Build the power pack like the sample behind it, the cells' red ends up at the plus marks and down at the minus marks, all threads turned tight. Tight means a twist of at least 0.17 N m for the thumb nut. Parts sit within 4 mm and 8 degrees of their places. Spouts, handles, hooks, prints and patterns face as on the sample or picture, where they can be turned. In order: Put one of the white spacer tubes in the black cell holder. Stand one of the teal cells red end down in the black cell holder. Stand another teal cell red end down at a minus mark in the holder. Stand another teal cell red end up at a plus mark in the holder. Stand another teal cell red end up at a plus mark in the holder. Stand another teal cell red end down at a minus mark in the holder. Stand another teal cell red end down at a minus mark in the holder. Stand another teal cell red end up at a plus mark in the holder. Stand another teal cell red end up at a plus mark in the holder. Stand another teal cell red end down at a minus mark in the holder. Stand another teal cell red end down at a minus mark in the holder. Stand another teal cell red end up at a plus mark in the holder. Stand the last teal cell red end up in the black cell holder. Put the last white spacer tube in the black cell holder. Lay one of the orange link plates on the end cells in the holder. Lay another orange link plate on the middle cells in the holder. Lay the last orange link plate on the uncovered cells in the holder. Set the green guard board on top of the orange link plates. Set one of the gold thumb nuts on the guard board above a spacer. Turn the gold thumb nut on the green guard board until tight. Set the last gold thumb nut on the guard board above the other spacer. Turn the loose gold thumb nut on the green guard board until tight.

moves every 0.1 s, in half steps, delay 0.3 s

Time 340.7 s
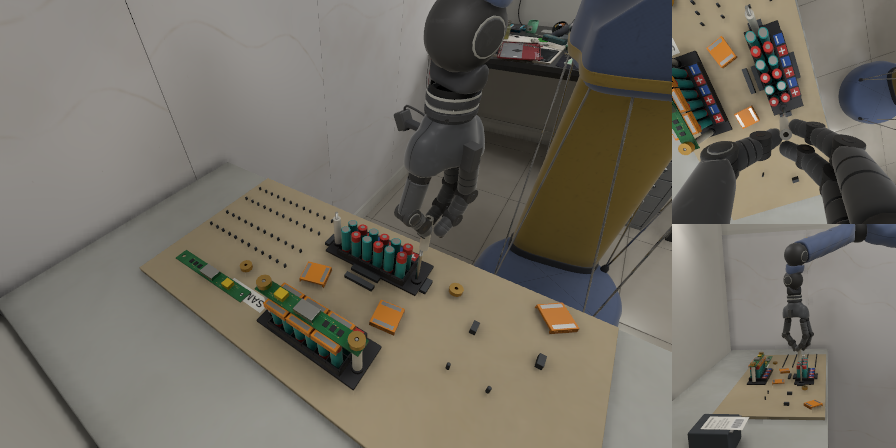C543 R531591350503600503585496553001t500487676i515515679m485505676e510472449

R503506500
R503508500
R503508500
R503504500
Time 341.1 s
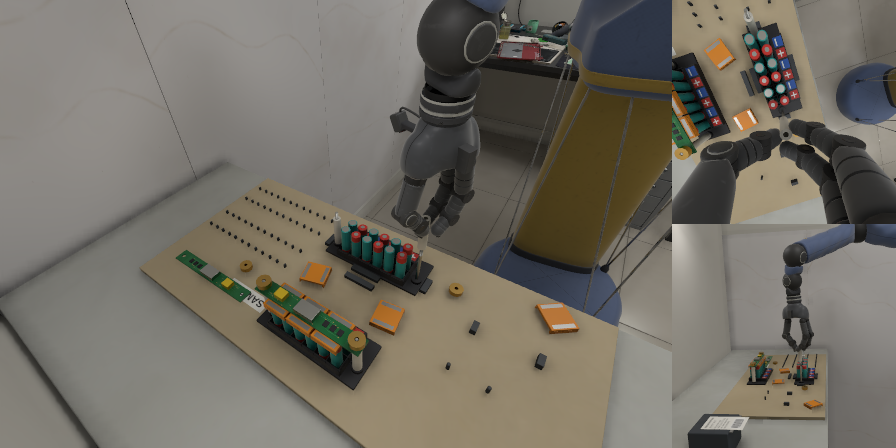C543 R530592351503600504585495553001t500487676i515515679m485505676e510472448

R501500502
hold
R504498502
hold
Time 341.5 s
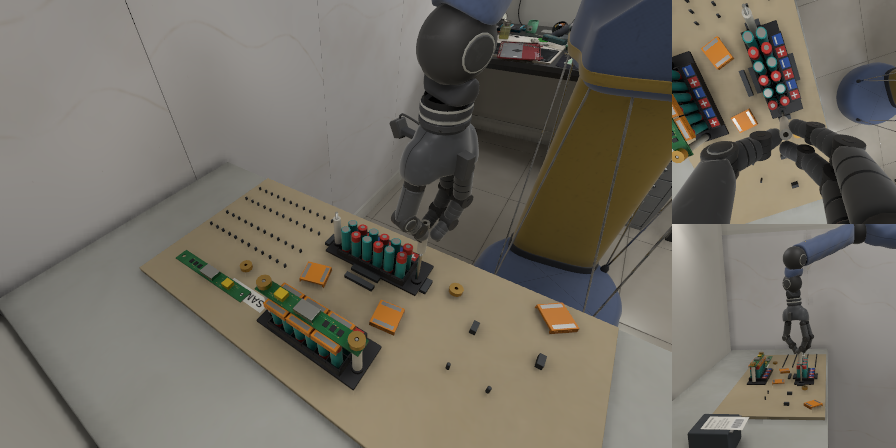C543 R530594351503600504585495553001t500486676i515515679m485505676e510473448

hold
R503504500
R503514500
R501530502
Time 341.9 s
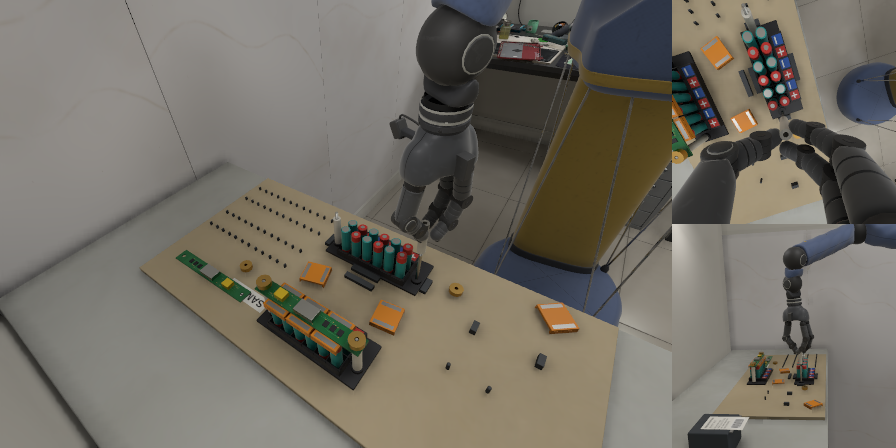C543 R530594351503600504585495553001t500486676i515515679m485505676e510473448

R501542502e499520488
R502550503
R504550502500500500500
R503544500
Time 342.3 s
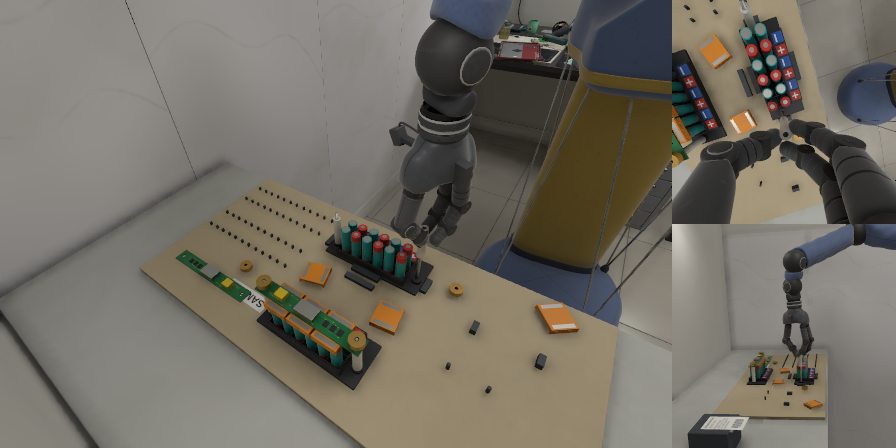C543 R530600351503600504585495552001t500486676i515515679m485505676e510476447

R501534502
R501520502
R501508502
hold
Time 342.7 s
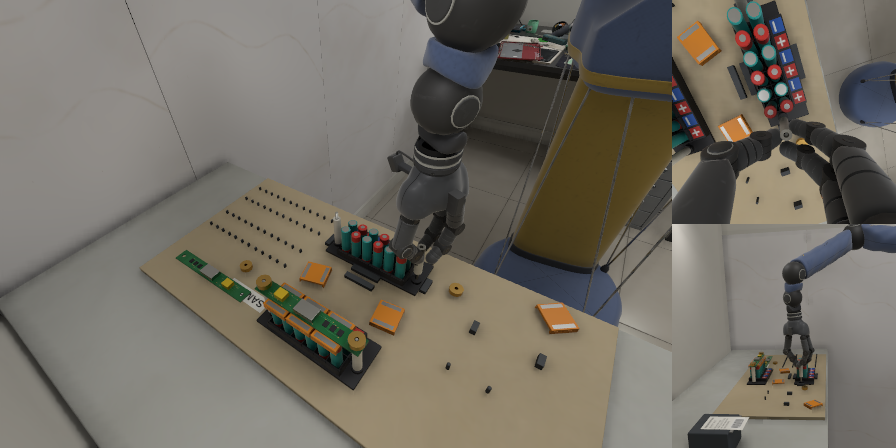C543 R530610351504600505585494552001t500487676i515515679m485505676e509481444

hold
hold
Rt500505498i500487495
hold
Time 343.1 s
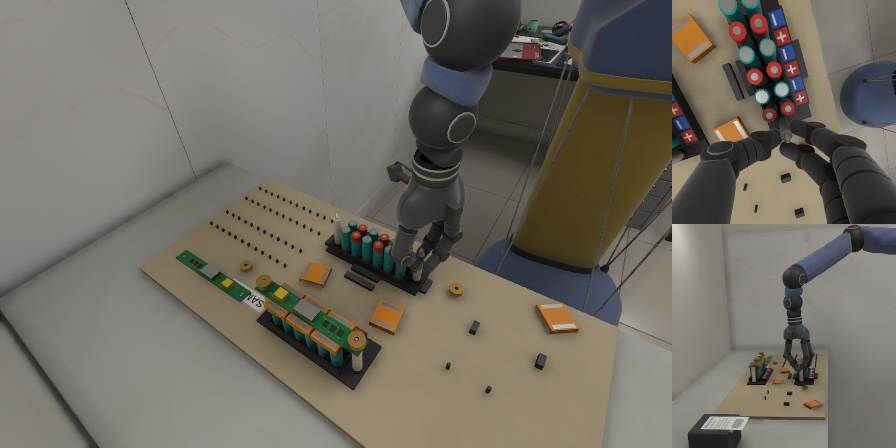C543 R530613351504600504585495552001t500487676i515515679m485505676e509482444

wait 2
Rt500503499i500493498
Rt500501500i500499500
Rt500498500i500501500m500502500
Rt500497500i500503500m500503500
R503496500t500496499i500504499m500505500
Rt500495500i500504499m500509501
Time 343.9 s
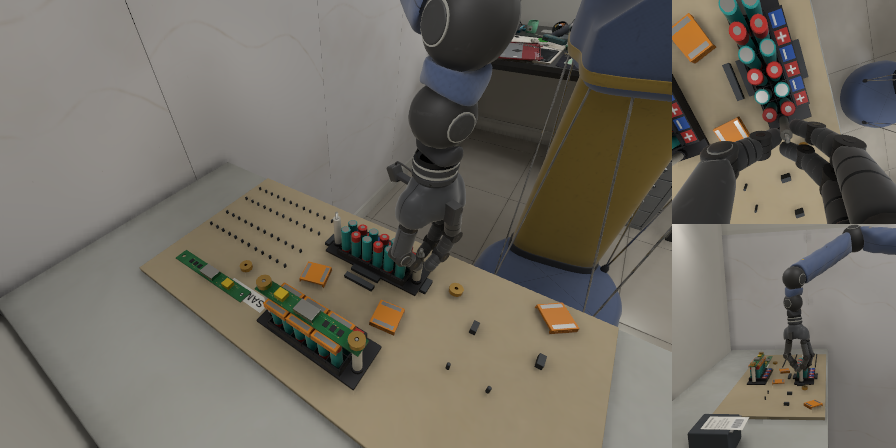C543 R530613351504600504585495552002t500486676i515517680m485505676e509482444

Ri500501499m500509502
Rm500508502
R503492500
R503484500m500503501
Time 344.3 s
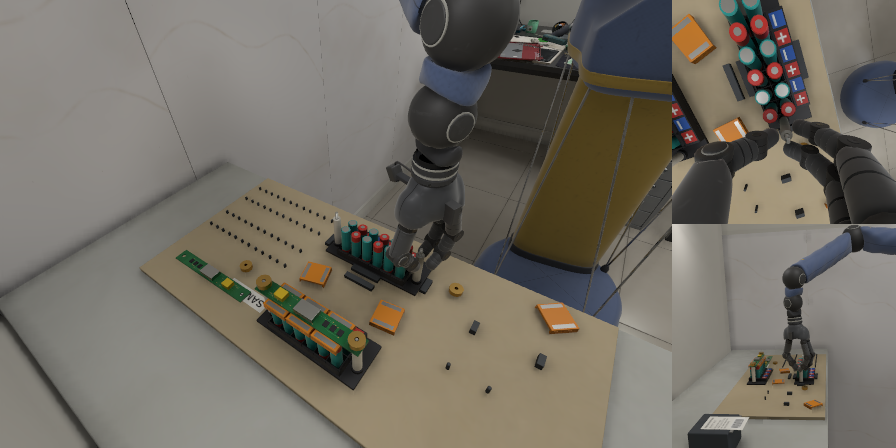C543 R530613351504600504585495552012t500481676i515520679m485512676e509482444

R503470500
R503454500i500499500e504478502
R503452500m500501500
R504462502
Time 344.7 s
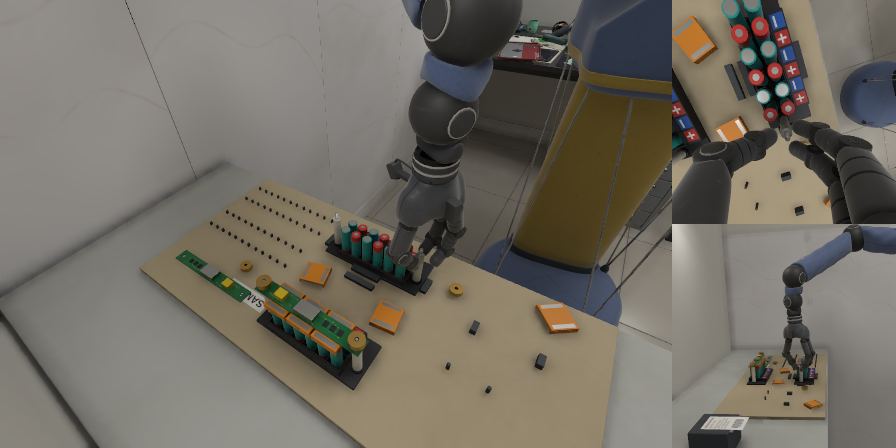C543 R530610351504600504585495552016t500480676i515520678m485518678e509481445

R503478500
R503490500
R501496502
hold
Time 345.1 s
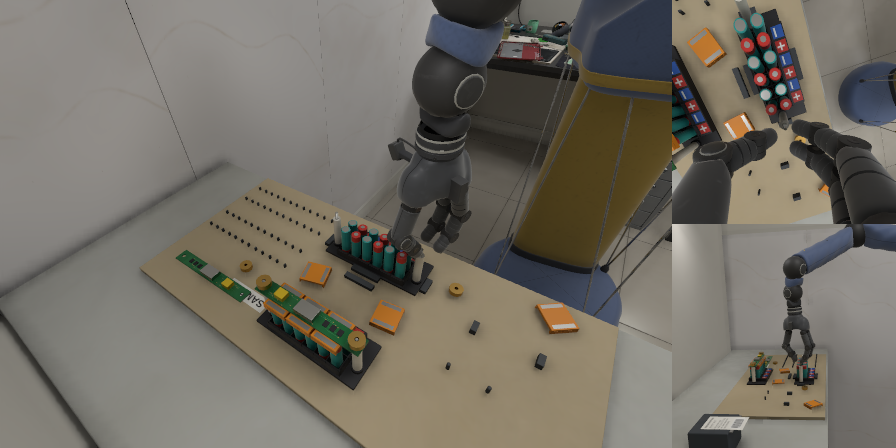C543 R530603351504600504585495553016t500480676i515519678m485519678e510477446

hold
hold
R501492502t500491500i500509500m500509500
R494488502500504500500t500483500i500517500m500517500
R481486504501512502500t500482500i500518500m500518500
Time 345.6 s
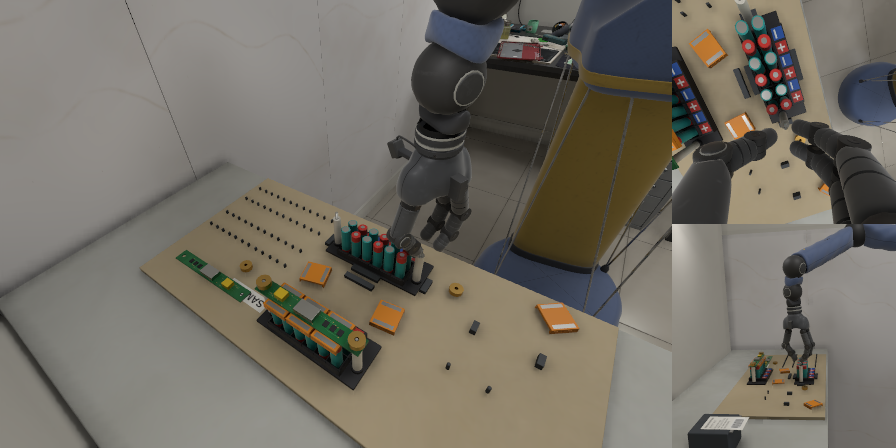C543 R530602351504600504585495552016t500480676i515519678m485519678e510477447

R466488508501520502500
R453494510500528503500
R442502512500534503500
R441508514500536503500e493512520
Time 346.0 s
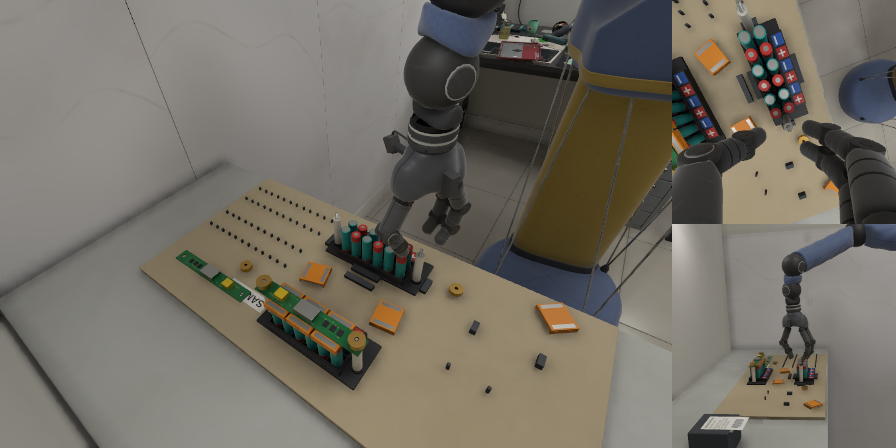C543 R527600351503600504588495547049t500463676i515535678m485535678e509476448

R439512515500536503500
R439512512500534503500
R439512512498534504500
R439512512498536504500
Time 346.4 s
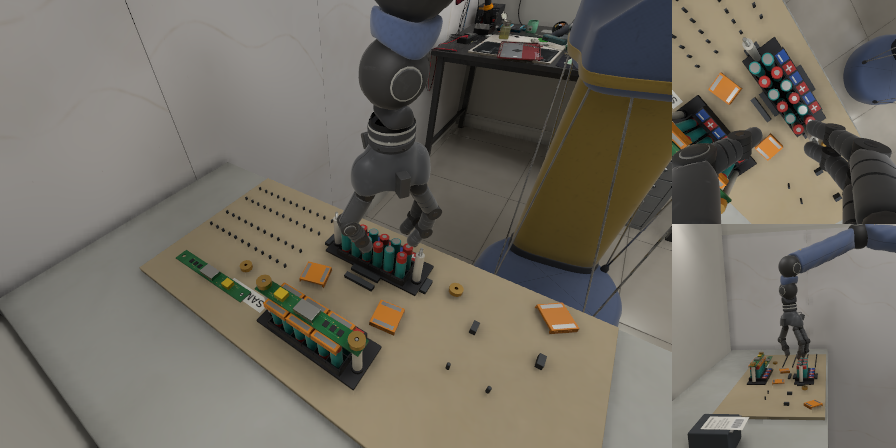C543 R514602354503600503597496523056t500460676i515538678m485538678e508478452

R438514513500536503500
R438520513500534503500e496518508
R441524514498534504500
R448530510497532502500
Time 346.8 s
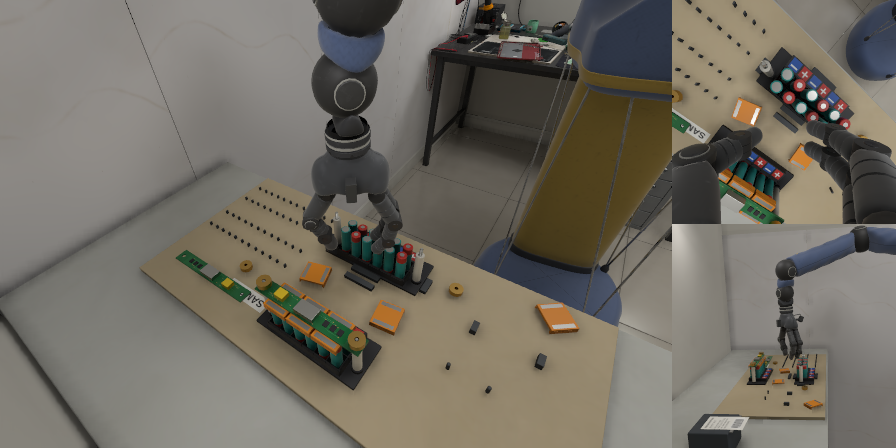C543 R500605357503600502600498497056t500460676i515538678m485538678e506482457

R457538509498526501500
R470544507500518503500
R485542503500510503500
R495532504
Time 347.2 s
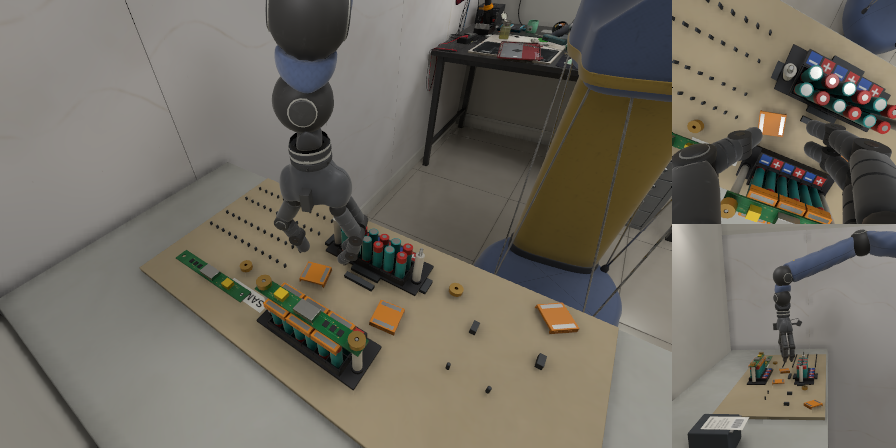C543 R487612359502600501596498472056t500460676i515538678m485538678e505487458

R502518503
R504506502498500501500
hold
hold
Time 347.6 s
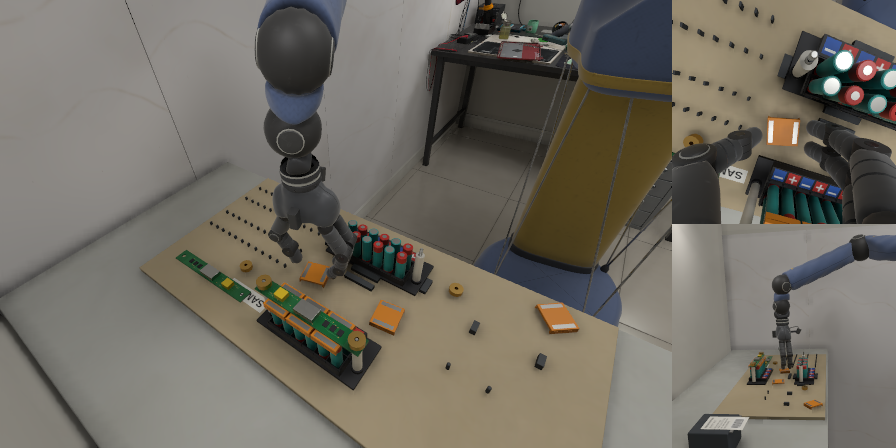C543 R483621360501600501594499466056t500460676i515538678m485538678e505492457

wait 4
R500498500
R500502500
R500508500e502504489
R500512500
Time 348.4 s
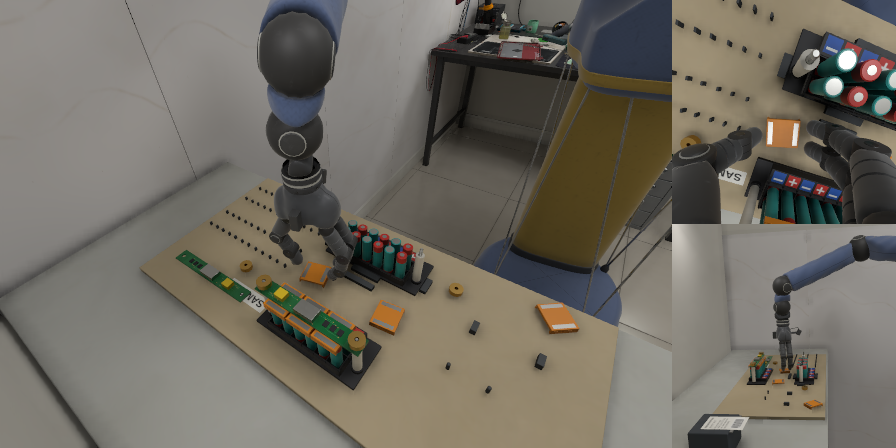C543 R483622360501600500594499466056t500460676i515538678m485538678e505493458

R500514500
R500514500498500501500
R503510500
R503504500
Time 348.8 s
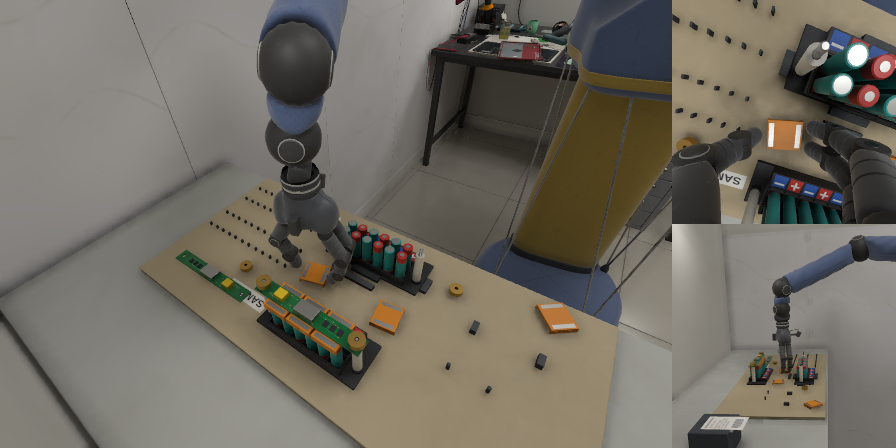C543 R483624360501600500594499466056t500460676i515538678m485538678e505493456

R503500500
hold
hold
Rt500504500i500495500m500495500
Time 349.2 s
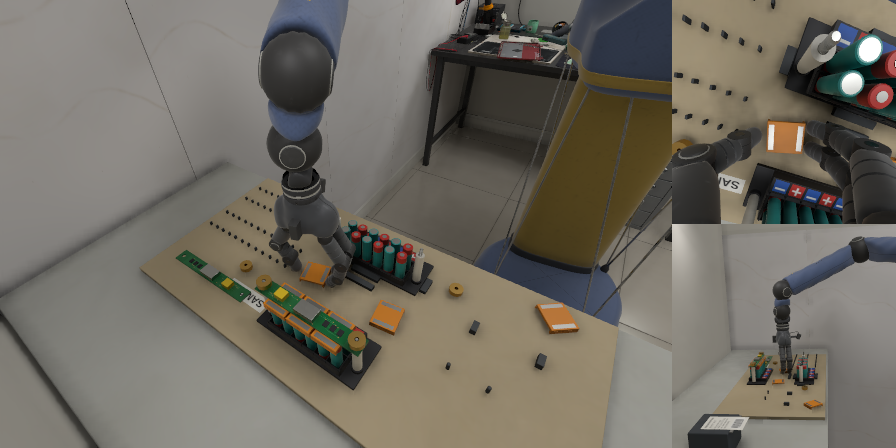C543 R482626360501600500594499466056t500460676i515538678m485538678e505494456

hold
Rm500495500
Rt500505500i500495500m500495500
Ri500495500m500495500
Rt500505500i500495500
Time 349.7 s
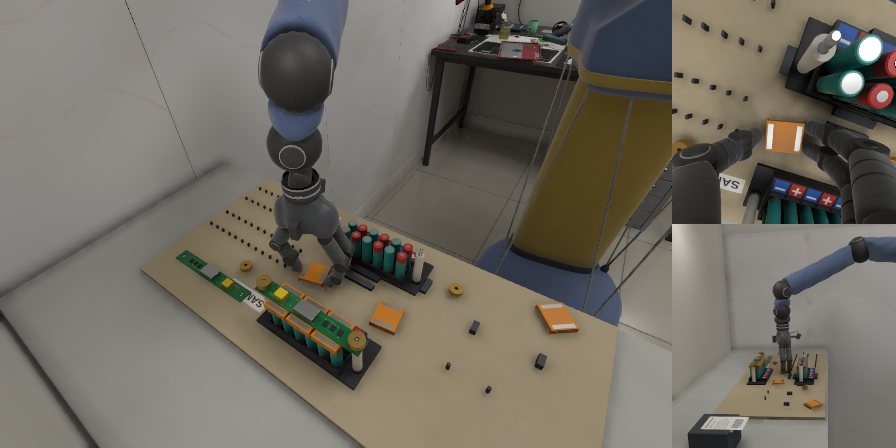C543 R482626360501600500594499466052t500461676i515536678m485535678e505494456

Rt500501500i500499500m500499500
Rt500504499i500497499m500498499
Rt500506499i500496499m500497499
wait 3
R504496502
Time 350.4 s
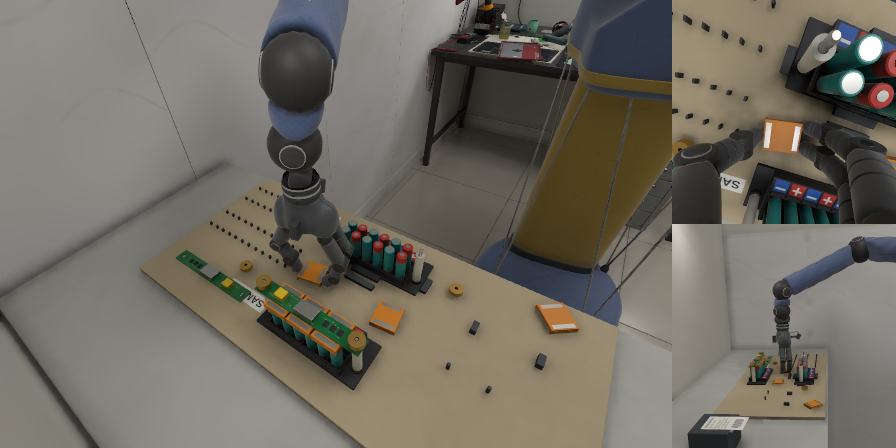C543 R482626360500600500594500466047t500462677i515533678m485531678e505494456

R504490502
R503478500
R503462500
R503452500
R503448500
R504448502e503476500
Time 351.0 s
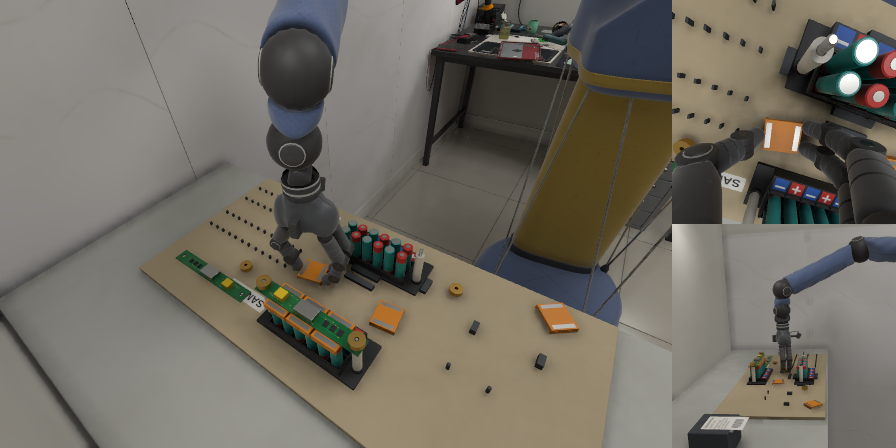C543 R482625360501600500594499466046t500463677i515533678m485531678e505494457

R505452504500496500500e503476500
R509458506500486500500e501486502
R514468509503478500500
R518478511501470502500
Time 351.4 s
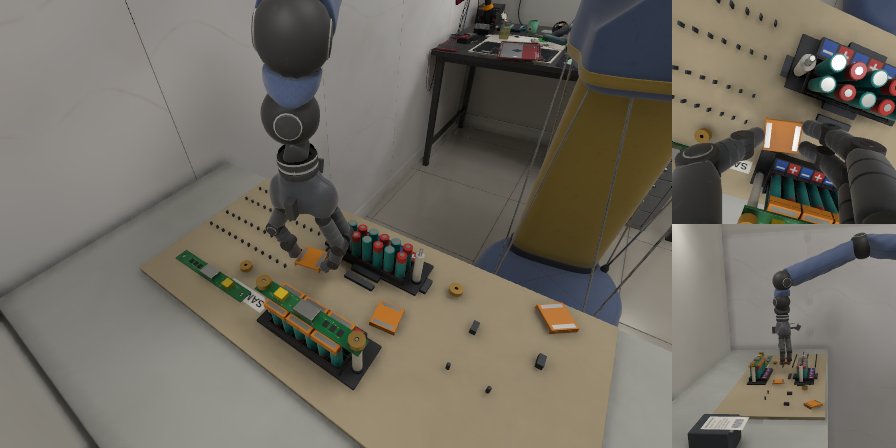C543 R483615360501600499594499466046t500463677i515533678m485531678e505489459

R521482512500464500500
R521484515500462500500
R522486516500462500500
R522490516502462499500
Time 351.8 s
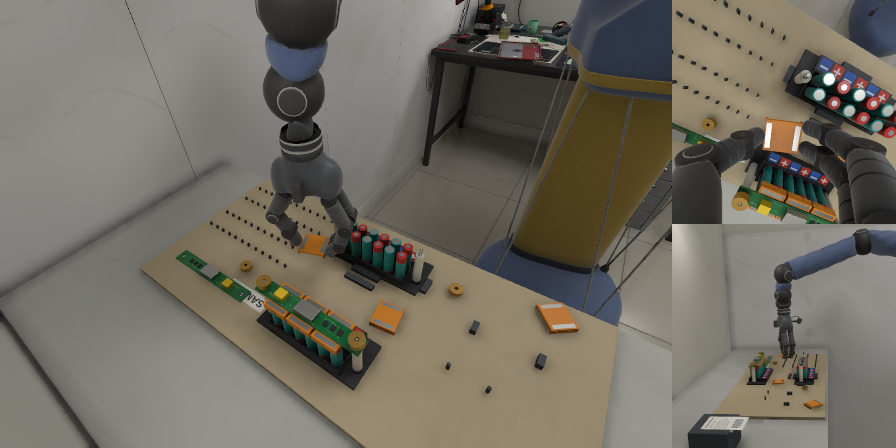C543 R485608361500600500598500481046t500463677i515533678m485531678e505485462

R521490515502462499500e501490504
R522492514500462500500e501490504
R523494515500462500500e500494507
R523496515500462500500
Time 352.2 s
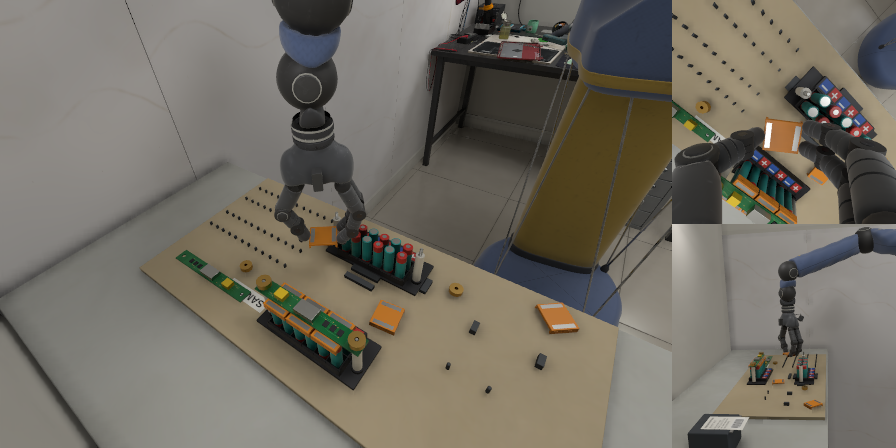C543 R489606365500600500599500510046t500463677i515533678m485531678e505483465

R522492514500462500500
R521494515500462500500
R521496515500462500500
R522496516500462500500
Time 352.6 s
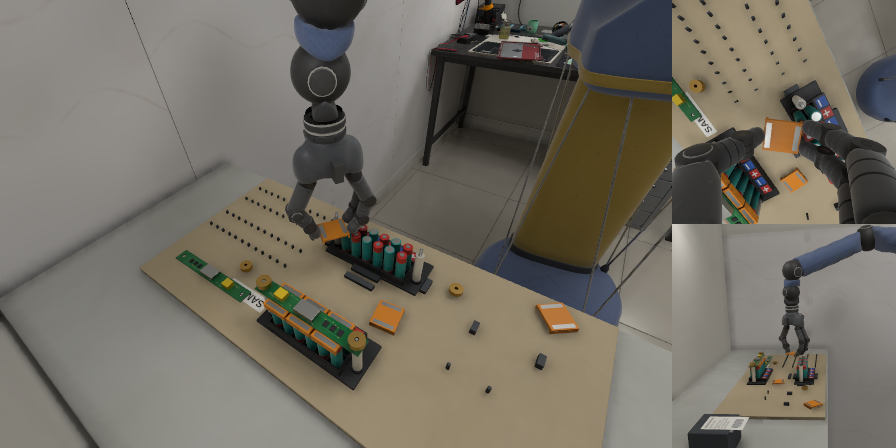C543 R493605367500600500592500539046t500463677i515533678m485531678e505481468

R522494516502464499500e500492507
R519496513502466499500
R519500509500470500500
R514504509500478500500
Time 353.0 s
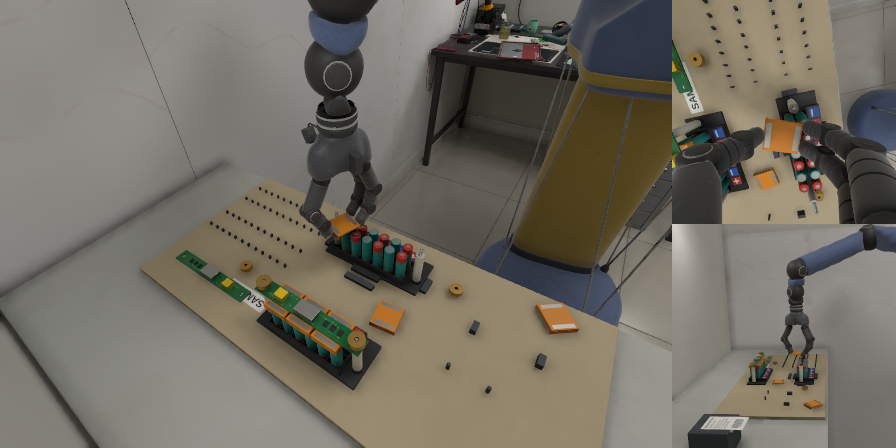C543 R498605371500600500577500564046t500463677i515533678m485531678e505480471

R509504506500486500500
R505502504
R504500502
hold
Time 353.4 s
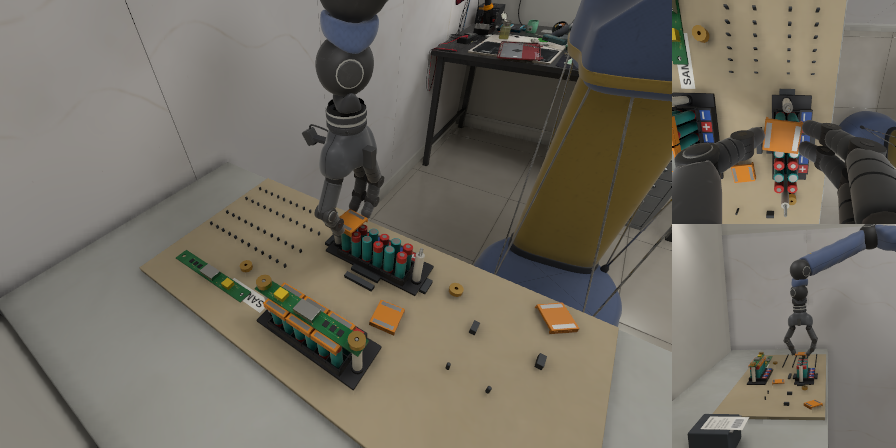C543 R501606373500600501560499580046t500463677i515533678m485531678e505479473

hold
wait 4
R508500501500490500500
R511502502500482500500
R508504501500488500500
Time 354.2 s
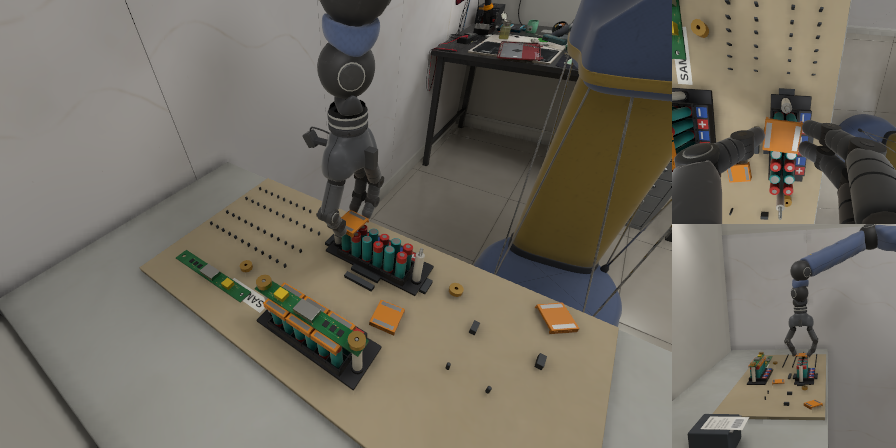C543 R501606373500600501559499581046t500463677i515533678m485531678e505479473

R504504502e497516500
R503506500e495526504
R501508502e496526501
R503506500
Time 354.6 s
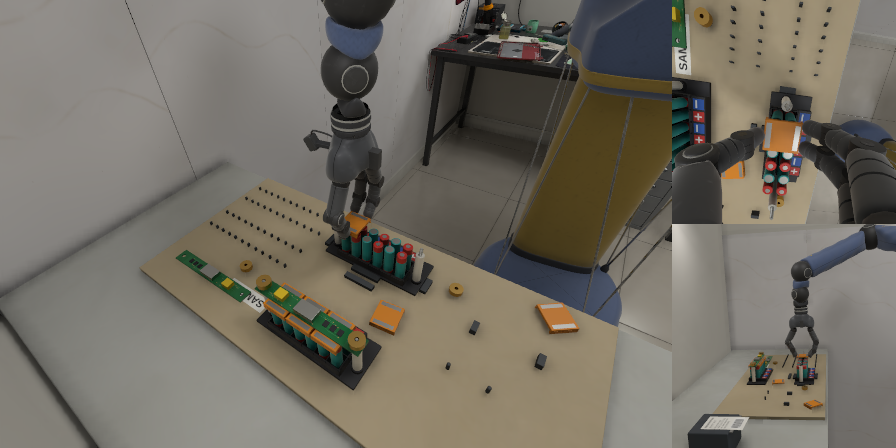C543 R502608373500600501552499585046t500463677i515533678m485531678e505480472

R503506500
hold
hold
hold
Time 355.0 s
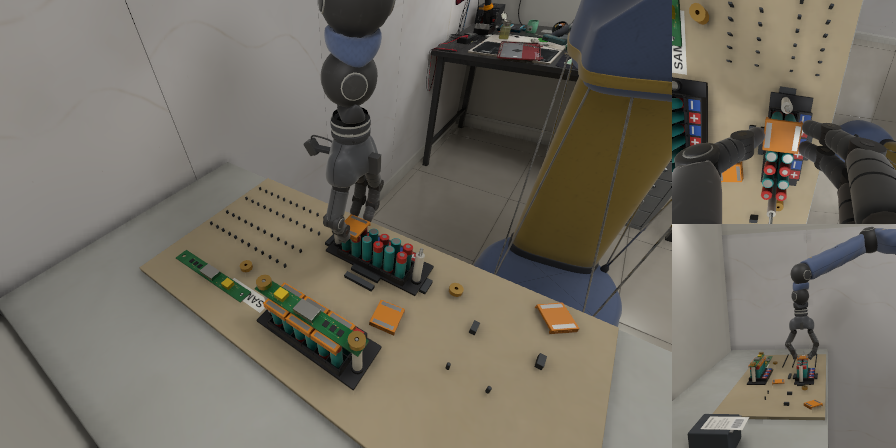C543 R502610373501600501552499585046t500463677i515533678m485531678e504483473

hold
hold
hold
hold
Rt500503500i500498500m500498500
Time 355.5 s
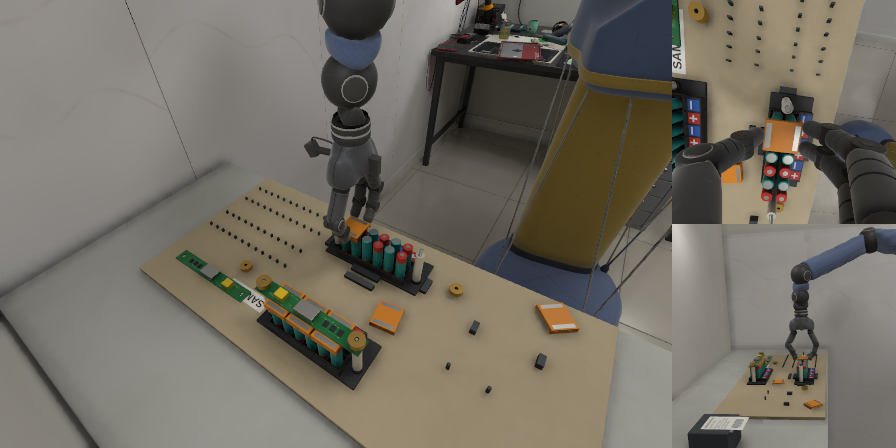C543 R502610373500600501552499585047t500463677i515533678m485531678e504484473

Rt500501500i500499500m500499500
Rt500498500i500501500m500502500
Rt500497500i500503500m500503500
Rt500496500i500504500m500504500
Rt500496500i500505500m500505500
Rt500499500m500505500
Rm500504500
R504490502
R504482502
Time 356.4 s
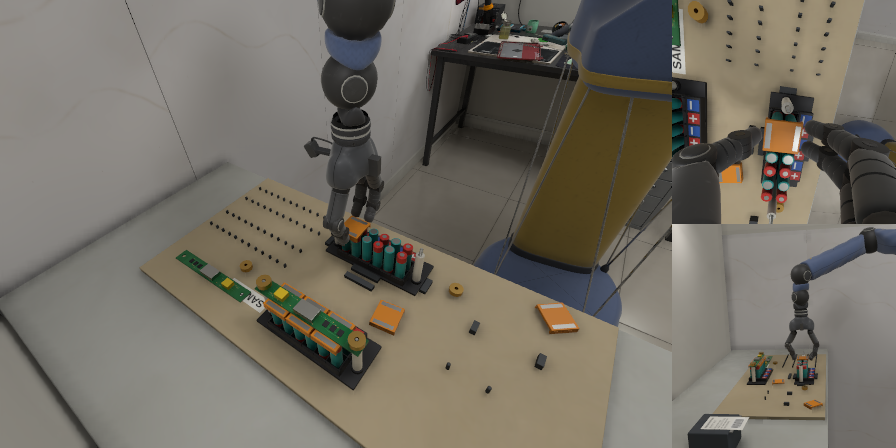C543 R502610373500600501552499585055t500459677i515537678m485535678e504484473

R505472494
R509464479500498500500
R517470458
R523486436500496500500
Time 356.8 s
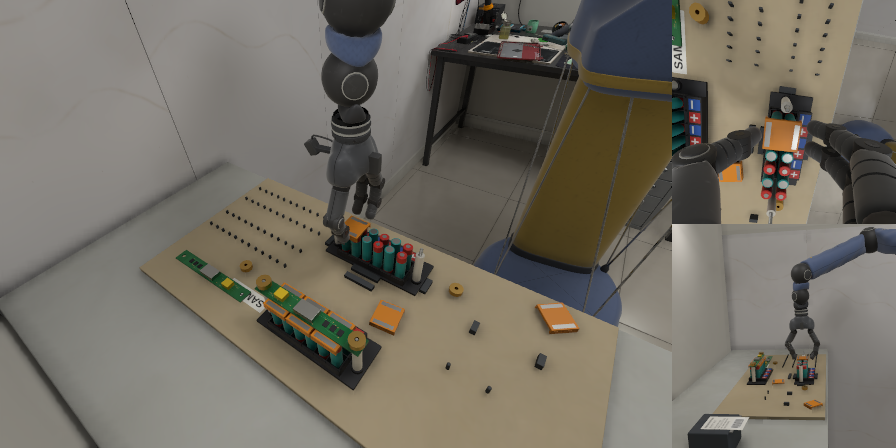C543 R502608373500600501552499585057t500459677i515539678m485539678e504483473

R528500420500494500500
R530508409e518494403
R532514408500496500500e521500400
R532516408498494501500e524508401
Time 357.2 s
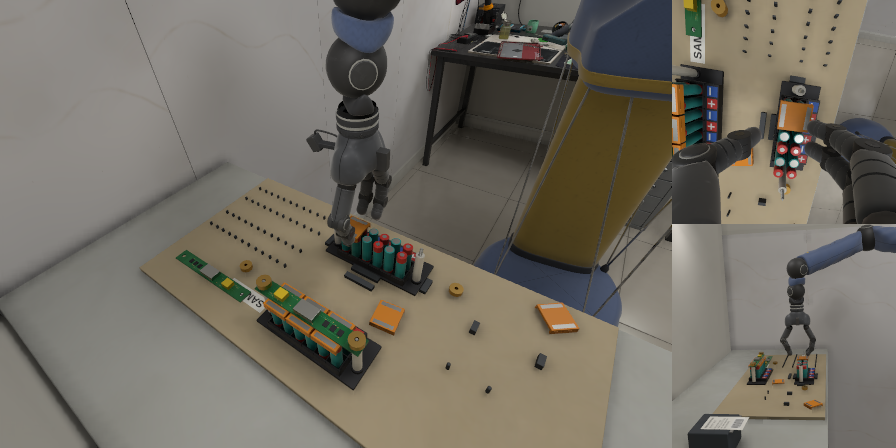C543 R505604365501600501551499586057t500459677i515539678m485539678e505481465

R528522420e522518415
R525534435498496501500
R517546458
R509552479
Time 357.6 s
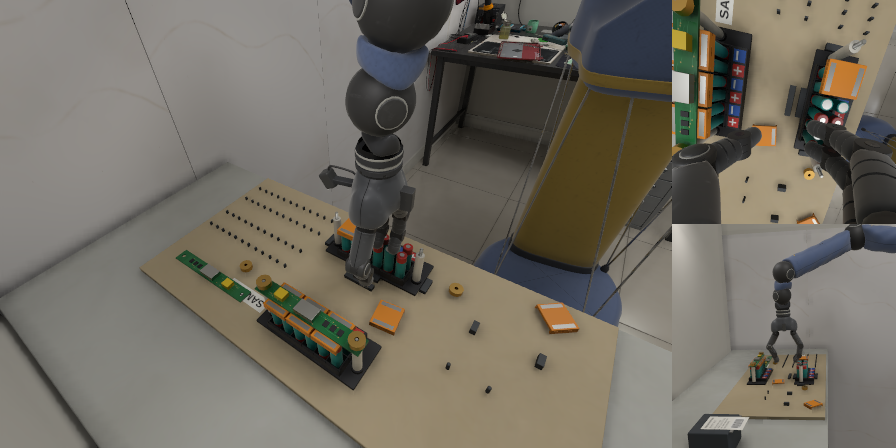C543 R511607344501600501548499588057t500459677i515539678m485539678e510480444

R504544495
R503528500
R504512502
R503502500
